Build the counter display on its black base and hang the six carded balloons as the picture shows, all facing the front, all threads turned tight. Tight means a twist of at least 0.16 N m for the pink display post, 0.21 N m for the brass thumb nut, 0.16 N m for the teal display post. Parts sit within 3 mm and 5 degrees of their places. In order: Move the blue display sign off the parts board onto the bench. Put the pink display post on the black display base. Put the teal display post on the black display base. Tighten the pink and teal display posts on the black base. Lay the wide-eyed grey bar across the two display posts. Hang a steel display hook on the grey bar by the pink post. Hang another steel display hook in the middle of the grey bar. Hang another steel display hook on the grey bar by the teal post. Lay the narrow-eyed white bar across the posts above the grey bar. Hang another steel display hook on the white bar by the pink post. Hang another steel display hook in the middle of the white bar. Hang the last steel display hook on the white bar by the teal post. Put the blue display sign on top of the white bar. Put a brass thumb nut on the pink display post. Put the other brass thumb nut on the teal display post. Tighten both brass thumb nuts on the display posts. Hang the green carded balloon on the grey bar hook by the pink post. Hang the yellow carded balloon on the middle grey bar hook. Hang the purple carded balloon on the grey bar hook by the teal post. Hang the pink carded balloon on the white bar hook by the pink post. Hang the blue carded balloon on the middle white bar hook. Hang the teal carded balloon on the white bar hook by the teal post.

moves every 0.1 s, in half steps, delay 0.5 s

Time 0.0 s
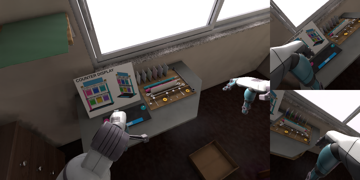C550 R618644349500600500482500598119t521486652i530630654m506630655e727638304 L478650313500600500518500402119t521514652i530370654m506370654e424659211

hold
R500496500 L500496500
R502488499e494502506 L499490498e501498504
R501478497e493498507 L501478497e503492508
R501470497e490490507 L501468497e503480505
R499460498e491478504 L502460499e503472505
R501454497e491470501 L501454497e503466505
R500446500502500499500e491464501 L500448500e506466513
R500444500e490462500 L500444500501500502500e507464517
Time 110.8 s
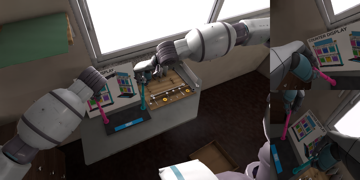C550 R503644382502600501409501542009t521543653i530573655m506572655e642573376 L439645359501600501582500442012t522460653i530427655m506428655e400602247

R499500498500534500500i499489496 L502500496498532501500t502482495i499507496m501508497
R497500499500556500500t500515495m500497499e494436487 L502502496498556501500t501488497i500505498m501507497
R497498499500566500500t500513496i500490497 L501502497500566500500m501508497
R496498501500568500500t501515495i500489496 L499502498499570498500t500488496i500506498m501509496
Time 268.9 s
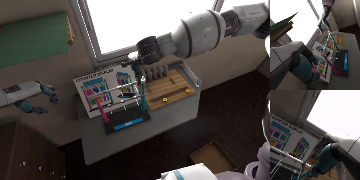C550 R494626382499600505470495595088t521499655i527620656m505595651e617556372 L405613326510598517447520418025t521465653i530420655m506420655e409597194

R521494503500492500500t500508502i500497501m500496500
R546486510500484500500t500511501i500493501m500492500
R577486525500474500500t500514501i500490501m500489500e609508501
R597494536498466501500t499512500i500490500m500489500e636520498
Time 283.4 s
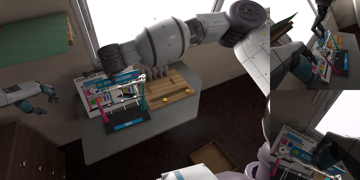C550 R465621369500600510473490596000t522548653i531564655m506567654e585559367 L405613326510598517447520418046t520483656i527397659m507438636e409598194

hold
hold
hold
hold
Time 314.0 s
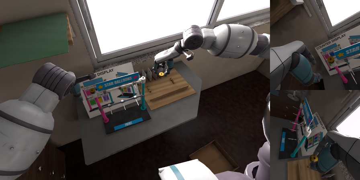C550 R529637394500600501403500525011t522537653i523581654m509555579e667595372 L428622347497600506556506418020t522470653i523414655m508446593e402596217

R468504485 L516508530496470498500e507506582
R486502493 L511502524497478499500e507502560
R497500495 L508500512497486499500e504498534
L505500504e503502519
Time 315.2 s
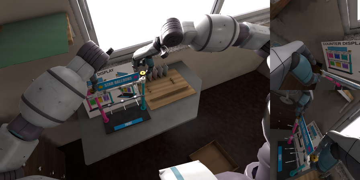C550 R503625383501600500406501534011t522537653i523581654m509555580e642584378 L437625360500600499591500459020t522470653i523414655m508446593e401601256

R503514498497500502500
R502512499
R502510499
R500508500
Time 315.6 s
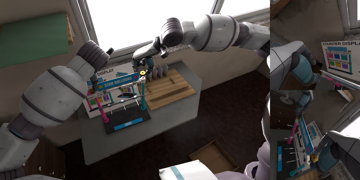C550 R503625383501600500406500534011t522537653i523581654m509555579e643585378 L437625360500600500591500459020t522470653i523414655m508446593e401601256

R500510500
R501510502
hold
hold
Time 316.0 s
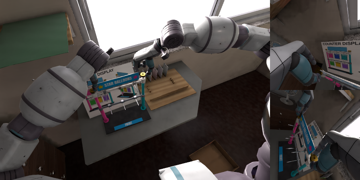C550 R503627383499600499406500534011t522537653i523581654m509555580e644587378 L437625360500600499591500459020t522470653i523414655m508446593e401601256

hold
Rt502513497i501488497m500501499 L502514499
R497500499i501487497 L504526499
R497502499502502499500t502514496 L504532499502500499500
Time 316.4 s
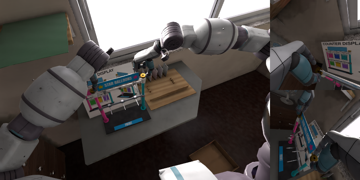C550 R504629383499600499406500534011t522537653i523581654m509555580e644588379 L437625360500600500591500459020t522470653i523414655m508446593e401601256

L502526499t500499500i500501500
R497500499502500499500 L499514498t500496500i500505500
hold
R497500499502500499500 Lt499496500i500505500
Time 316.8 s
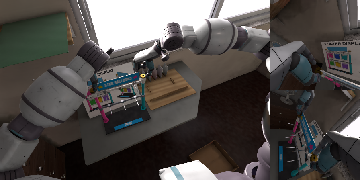C550 R504629383499600499406500534012t522537653i523581654m509556579e644588379 L437626360500600500591500459020t522470653i523414655m508446593e401602256

R498500501502508499500 L498502501500506500500t499496500i500505500
R498500501500536500500e491496501 L498502501500534500500i501505500
R499500498500566500500 L498502501500566500500t500499500i500502500m500500499
R499500498500586500500 L499500498500586500500t501494498i501506498m500500497
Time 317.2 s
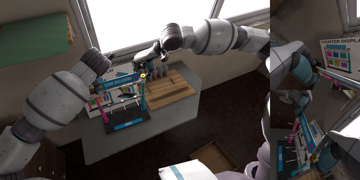C550 R503629383500600500406500535012t522536653i523581655m509556579e643587379 L437631360500600500591500459017t522468653i523416655m508446593e401603255

R499500498502594499500e441458501 L499500498502592499500t501488497i502511497m500501496
R499500498502596499500 L500500500503594498500t501487497i502513496m500501496
R499500498503594498500e412460499 L499498503503592498500t500487497i502514496m500500496
R498498501503576498500 L499496503503576498500m500500496
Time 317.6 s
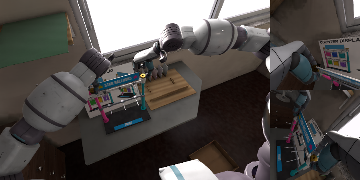C550 R503629383500600500413500549012t522536653i523580655m509556579e641586379 L437631361500600500584500445012t521466653i523420655m508446593e400602248

R498498501503542498500 L498498501502542496500m500500496
Lm500500496
R501498502501502497500
Lm500500496
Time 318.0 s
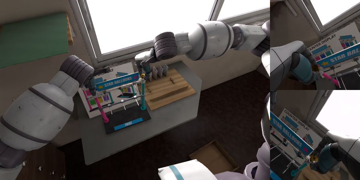C550 R504629383499600499461500592012t522536653i523580655m509556579e628579379 L438631361499600499534499406010t522464653i523421655m508447589e400600232

hold
Lm500500497
Lm500499498
L500496500
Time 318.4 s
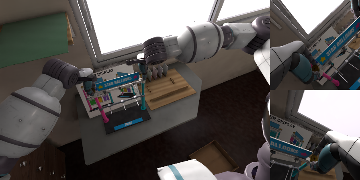C550 R504629383499600500486499599012t521536653i523580655m509556579e622577379 L437631361499600500509500400010t522464653i523421655m509446584e400599229

Lm500498498
hold
hold
R501504502t501508498i501493498 L498498501t500493498i501507498
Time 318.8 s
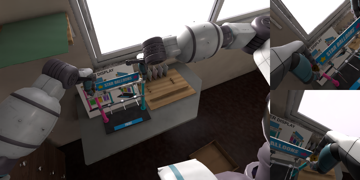C550 R504629383500600500486500599012t521536653i523580655m509556579e622577379 L437631361500600500509500400011t522464653i523421655m509445580e400599229

R501508502500494500500t500501500i500499500 L496500501500494500500t500499500i500501500m500501501
R501508502500464500500t500499500i500501500e537510501 L496500501500464500500t500501500i500499500
R499508503500430500500e566520501 L497500499500430500500
R499506503498410501500t500499500i500501500e582530500 L503500501498410501500t500501500i500499500e496506563
R501500504498404501500t500499500i500502500 L506498501499404503500t500501500i500499500
R501500502498406501500t500498500e568534497 L506498501499406503500t500503500i499497500
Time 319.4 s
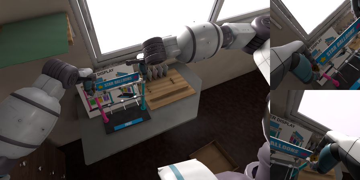C550 R504630383500600501485499599013t521535653i523580654m509556579e623577379 L437631361500600500510500401012t522465653i523421655m509444578e400599229

R499502503497410502500e555524496 L503502501499412503500
R497500502498430504500t500501500i500497500m500498514 L500500500497430502500t500499500i500504500m500501514
R498500501498462504500i500496500 L500502500497462502500t500499500
Ri500496500 Li501506500
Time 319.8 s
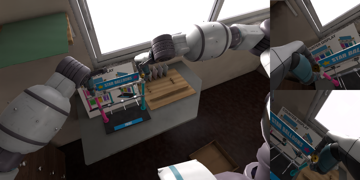C550 R503630383501600501435500576016t521533653i523582655m509556579e636582379 L437630360501600501562500421015t521468653i523419655m509445579e400600239

Ri500495500 Li501506500
R501498497500516500500e496502501 L501500497498516501500t501495499i501505499m500499500
R501500502500548500500t500506499i500496499 L500502500498548501500t501489498i501509497m500500497
R502500499500576500500t501511497i502491497m500500497 L499502498498576501500t501485497i502514495m500501496
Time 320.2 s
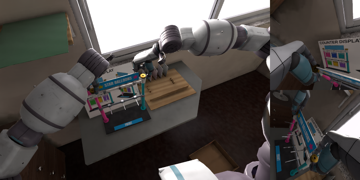C550 R503631383501600501407500537014t521533653i523581655m509554589e643586379 L437630361501600502591500458014t521468653i523420655m509447590e401603254

R502500496502592499500t501516496i502487496m500499496 L499502498500592500500m500500496
R501500497502596499500t501514497i502487496 L499502498502598499500t500486497i502514496m500500496
R500500500502596499500i502485496m500500496 L497502499502596496500m500500496
R502500499503588498500t502510498i502488497m500500497e414462498 L497502499502590496500t500489498i502511497
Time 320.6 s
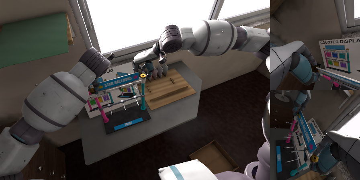C550 R503631383500600500413500549013t521533653i523579655m509554592e642586379 L437631361500600500585500447013t522467653i524423655m509445592e400602251

R500500500503558498500t501504499i501496499m500500499 L496502501503558498500t500496499i501504499m500500501
R500500500502520496500t500500499i500501500m500500502 L496502501503520498500t500501500i500500499m500500503
R500500500501472497500 L500502500501472497500i499499500
R498500501501434497500t501500500i499501500m500500502e556514501 L502502499501436497500t499501500
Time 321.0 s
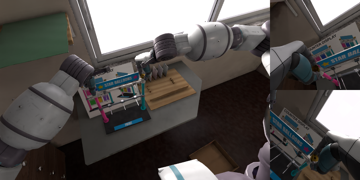C550 R504631383499600499461501592010t521536653i523578655m509554588e630581379 L437631361499600499535499406011t522465653i523423655m509446587e400600234

R499500503500412500500t500499500i499501500 L503500498500412500500i500499500
R501498502498404501500t500497500i500503499e581534498 L502498499501404502500t500503500i500498500e499508580
R501500502498404501500i500503500e573530497 L503498501499404503500
R498498504499410503500e553520496 L503498501499410503500
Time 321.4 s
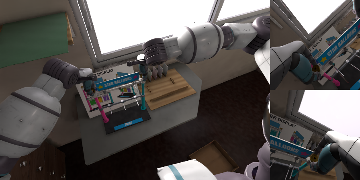C550 R503631383500600500478500597013t520534653i524580655m509554588e625578379 L437631361500600499518500402013t523467653i523421655m509446588e400599230

R497498502498428504500t501503500i500497500m500501504 L502500499498428501500t499495500i500503500m500500504
R498502501497460502500i500495500 L502502499497460502500t499493500i500506500
Rt500504501i500495500
Rt500498500i500495500 Lt501497499i501503499
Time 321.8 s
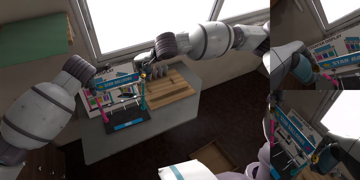C550 R503631383502600501424501565016t521532653i523583655m509554589e639583379 L437631360501600501573500431017t522469653i523419655m509446589e400601243

R502500499500514500500t500499500i500499500 L499500498498514501500t502492498i502508497m500500498
R502502499500544500500t501505499i501495499m500500499e491494501 L498500501500544500500t502487497i502513496m500501496
R502500499500572500500t501511498i502490497m500499496 L497500499500572500500t501486496i502515495
R501498497501590502500t501514497i502486496 L499500498500590500500t501485496i502514496m500500496
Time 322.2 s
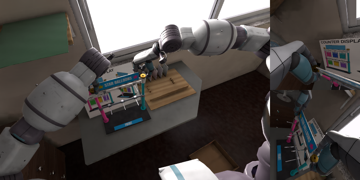C550 R503631383501600500407501537014t521533653i523580655m509554593e643586378 L437631361500600501591500459013t521467654i523420656m509446592e401602255

R501498497503596501500m500500496e435456500 L499500498502598499500m500500496
R501500497502596499500t502513497i502485496m500500496 L497500499503596498500m500500496
R502498499502590496500t502511498i502488497 L496500501502590496500t500488497i502511497
R502500499502562496500t501505499i501495499m500499500e434476499 L497500502502562496500t500495499i501505499m500500501
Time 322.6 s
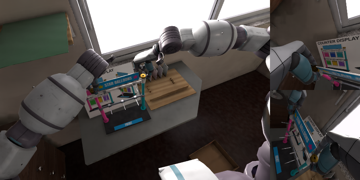C550 R503631383500600499420501560012t521534653i524578655m509554592e640584379 L437631361500600499577500436011t522466653i524423654m509447589e400601247

Rt500499500i500501500m500500502 Lt499500500i499500500m500500502
R500498500501478497500m500500503 L499500498503476498500t498500500i499499500
R498500501502436499500t500499500 L500500500502436499500t499501500
R501500502500412500500i499500500e580528501 L503500498500412500500i500499500
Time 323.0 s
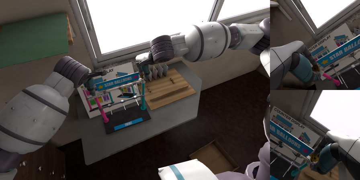C550 R504631383499600499474501597011t521535653i524578655m509554586e627578379 L437631361498600499521499402011t523465653i524422655m509447585e400599231

R502500503500404500500t500498500i499502500 L504498499500404500500t500502500i500499500e499510580
R499500503498404501500t500497499i500502499 L503498501499406503500t500502499i500498499
R497498502497410502500t500498500e555524496 L501496502499410503500
R498502501497424502500t501503500i500498499m499500504 L502502499497424502500t499496500i500503500m500499506
